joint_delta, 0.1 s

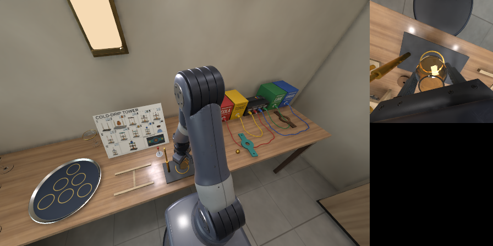R joints -5 37 118 -2 25 -30, 367 27 100, 0 -1 -100, -61 79 -1, 71. Torso joints 536. Base. Camera 18 128 803, 66 -22 -72, -31 -95 0

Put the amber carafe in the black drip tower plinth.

R500505501499493501488
